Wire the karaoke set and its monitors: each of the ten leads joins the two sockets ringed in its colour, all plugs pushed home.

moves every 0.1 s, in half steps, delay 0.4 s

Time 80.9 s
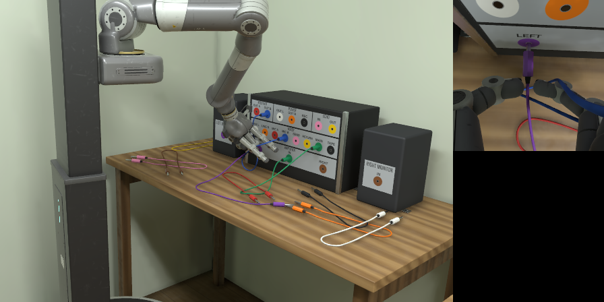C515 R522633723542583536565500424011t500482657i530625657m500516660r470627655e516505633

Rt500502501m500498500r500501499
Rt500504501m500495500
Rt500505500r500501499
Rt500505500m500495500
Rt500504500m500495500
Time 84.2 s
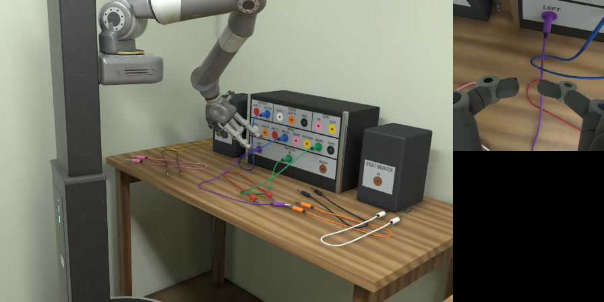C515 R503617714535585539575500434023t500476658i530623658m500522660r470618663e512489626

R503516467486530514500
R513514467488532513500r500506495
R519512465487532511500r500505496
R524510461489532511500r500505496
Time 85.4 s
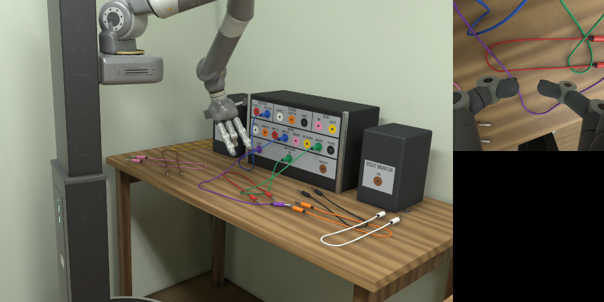C515 R506618684529596503525496403023t500476658i530623659m500522660r470623659e508477624

R545518426495534493500e494512472
R544526428496534495500e498522473
R544534428496534495500e503528480
R542540431496534495500e507536485
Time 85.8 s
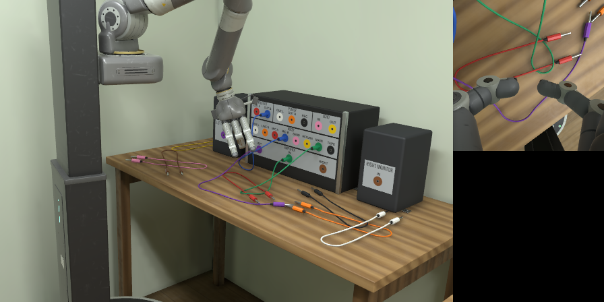C515 R516615665534594494499494400023t500476658i530623659m500522660r470623659e502471612

R540548430493534494500e511546485
R539552432493530492500e513554484
R528550443491520488500
R515540456491510488500
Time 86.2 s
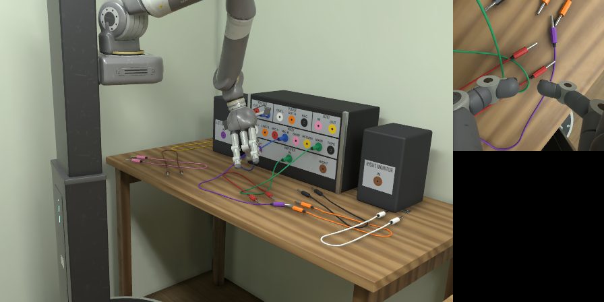C515 R527623647534592480469491405023t500476658i530623659m500522660r470622659e502477605

R505520479493502492500
R500504496497500497500
hold
R500500500
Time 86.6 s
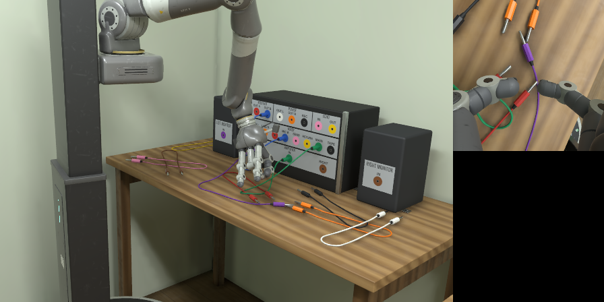C515 R533633633537588469453489412023t500476658i530623659m500522660r470622659e505488602

R502502499
R511516494
R521532488
R530544482500498500500e502542489
R533550481
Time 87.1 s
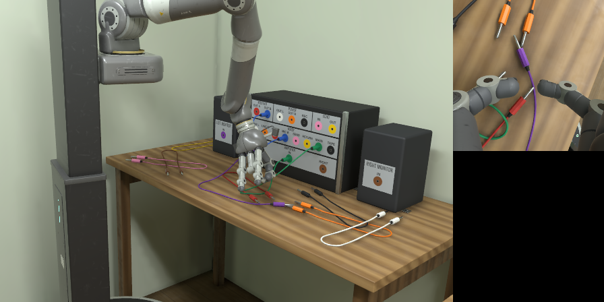C515 R533634633538587468453488413023t500476658i530623659m500522660r470622659e505489603

R528550483
R519544489500498500500
R509536495
R502526499
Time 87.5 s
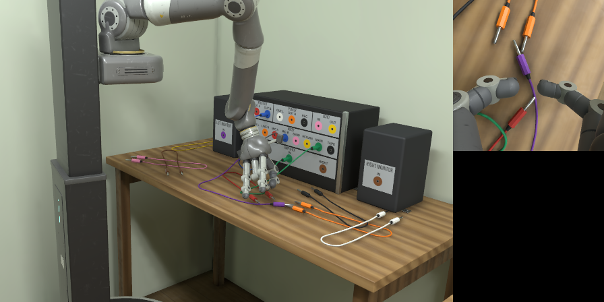C515 R539642630538587468453488412023t500476658i530623659m500522660r470622659e506498601

R500514500
hold
R497506499500500500500
Rt500499502
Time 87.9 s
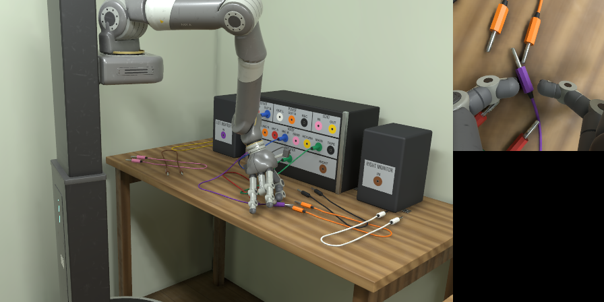C515 R542651627538587468454488412022t500476658i530623659m500522660r470622659e507505602

hold
Rt500502502m500496500r500502498
Rt500503501m500495500
Rt500503501m500495500
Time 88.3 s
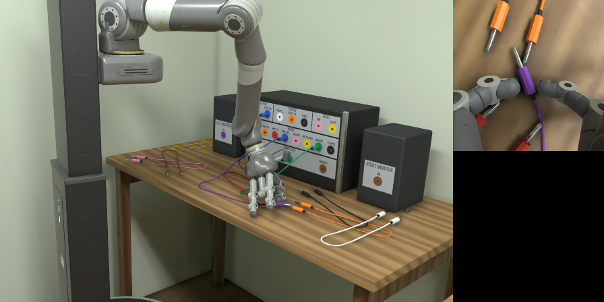C515 R543652628539587469454489412021t500477656i530623659m500522660r470622659e507505602

Rt500503501m500495500
Rt500501500i500501499m500495498
Rt500508496i500498501m500484491r500499500
Rt500515491i500495504m500475483r500496503
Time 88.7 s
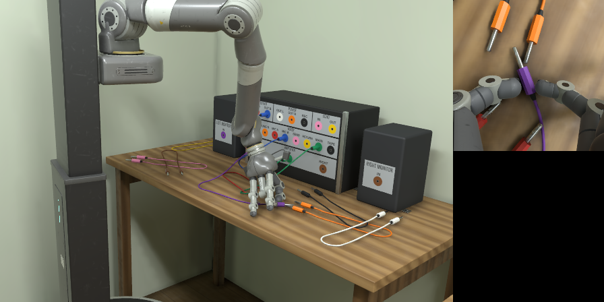C515 R543652628539587469454489412015t500479657i530623659m500518660r470621660e507505602

Rt500517490i500492506m500475483r500494505
Rt500519489i500494505m500473482r500493505
Rt500520488i500496503r500493505
Ri500498501m500472482r500492505
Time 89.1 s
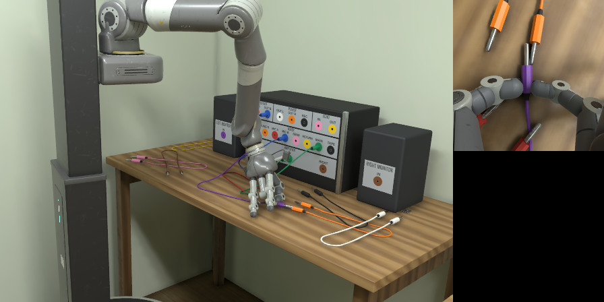C515 R542652628539587469454489412008t500481656i530618663m500513658r470618663e507505602

Rt500520488m500472481r500492506
Ri500498501m500471480
Ri500496503r500492505
R500502500i500495503r500493505
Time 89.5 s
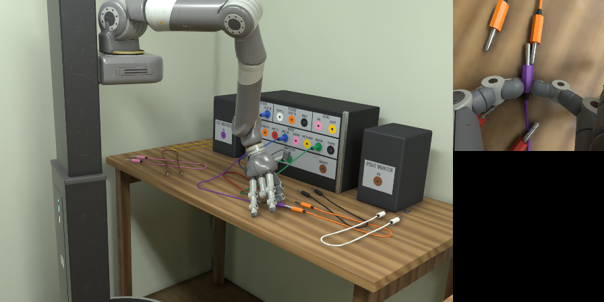C515 R542651627538587468454488412008t500482657i530610669m500513659r470616665e507505602

R498480507i500497502e495486491
R495450515504500499500i500500499r500492505e492456490
R485424529504498500500t500518488i500499500m500473481r500497502e492432501
R475414541504498505500t500515490i500497501m500477485r500498501e491418510
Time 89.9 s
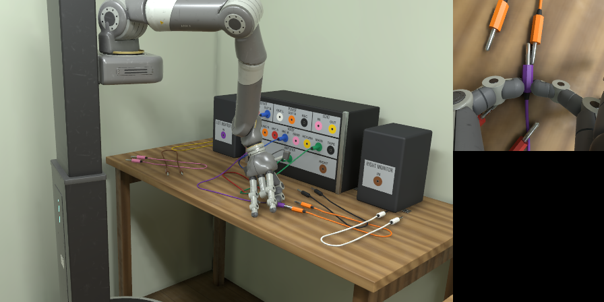C515 R542651627538587468454487412007t500482657i530607671m500513659r470614666e507505603

R466416551503498507500t500517489i500494503m500475483r500497502e490420519
R462418559505496509500t500518487m500472480r500497501e488422524
R457426563505494509500t500519486i500495502m500471479r500498501e488426530
R452430567505494509500r500498501e489434532
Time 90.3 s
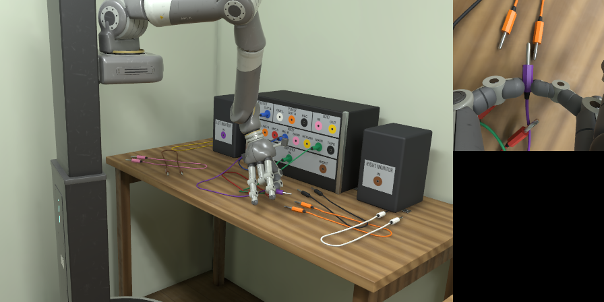C515 R539637634537588471455489411007t500483658i530603673m500513660r470607671e506491603

R449436570505494509500i500497501r500496502e489440532
R448440571504492509500i500498501r500497502e488444537
R446444574504490511500e487450539
R445448574505490509500r500498501e487454539
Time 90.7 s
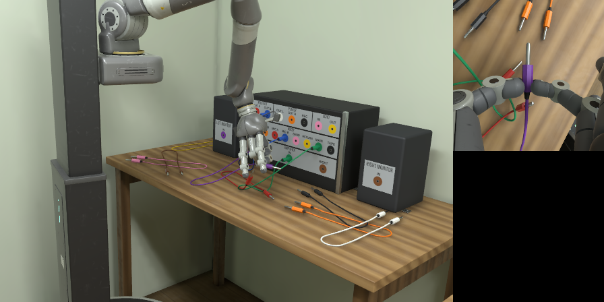C515 R531622645533591475459490409007t500483658i530597675m500513660r470604672e503479607

R443454577505490509500r500500499e490460542
R442458579504488509500e493468545
R443462581503484507500r500499500e497474548
R441466582504482505500m500471480r500495502e498480552
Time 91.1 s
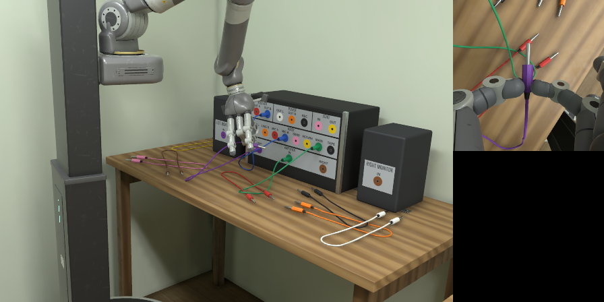C515 R519608661529594480465491407007t500483658i530595676m500513660r470601674e501466615

R441472582504482505500e500486556
R440478585503480503500t500518487i500499500m500474482r500495502e504494561
R441484586503476503500t500520486m500471480r500498501e504500567
R441490586501474502500t500517488i500498501m500475483r500497501e508506572
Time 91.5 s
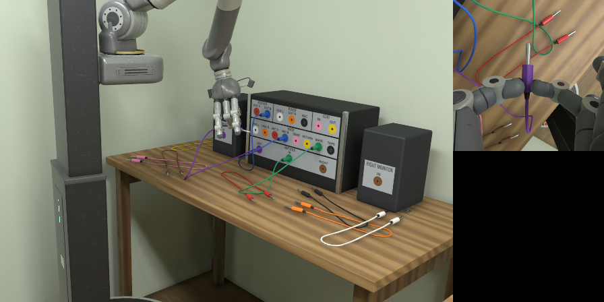C515 R506599679526596486476492403007t500483658i530595676m500513660r470600674e499458625

R443496588502472499500t500514491m500480488e509516576
R444502589504470499500t500510493i500497501m500485492r500496502e509522580
R448510590503468497500t500509494i500499500m500487493r500499501e508528583
R452520588505468496500t500510493i500501500m500486492r500501500e506538585
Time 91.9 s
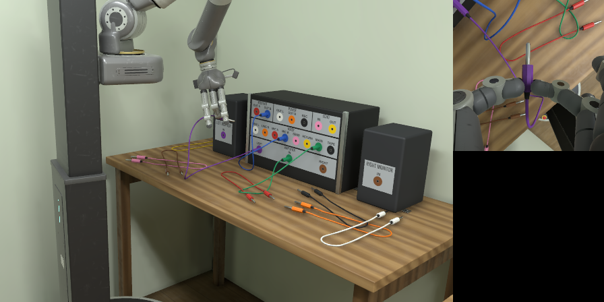C515 R493595698526596492493493400007t500483658i530593677m500513660r470594676e499456639

R459528584504466494500t500512492i500503499m500482489r500502499e508544578
R468534580506464493500t500514491m500479487r500502499e506552573
R481544574507464491500t500516489m500476484e511556558
R494552569509466490500t500518488m500474482e513566546
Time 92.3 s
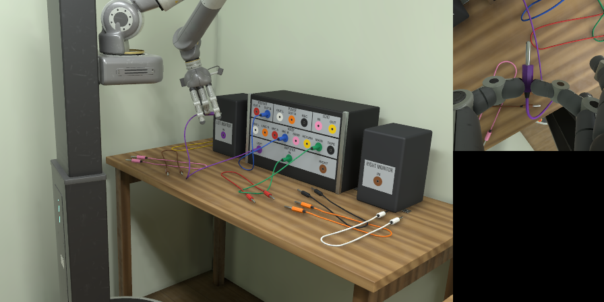C515 R480596719529596499516494401007t500483657i530591677m500513660r470592678e501460658

R508560566511466489500t500519486m500471479e518574532
R519566563511466489500e520578520
R532566563512470491500t500521485m500469478e519576510
R542562566512474491500e515570505
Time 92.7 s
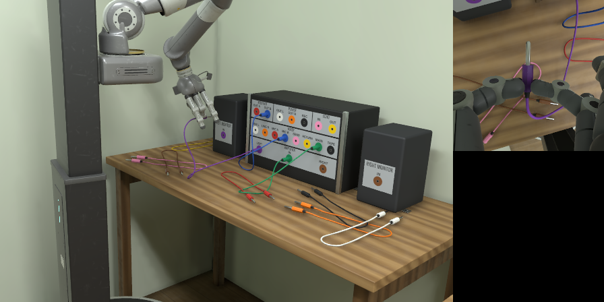C515 R474605736533594512542496409007t500483657i530594677m500513660r470593677e502472675

R540548566509482495500e510556505
R533534560506490498500
R524534540504496499500
R516538520
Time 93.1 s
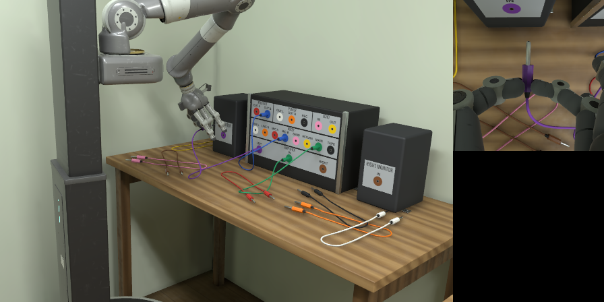C515 R479619752535590527562499422007t500483658i530594677m500513661r470594677e506488681

R509526507502500499500
hold
Rt500520486m500470479
Rt500517489i500497501m500475484r500497501
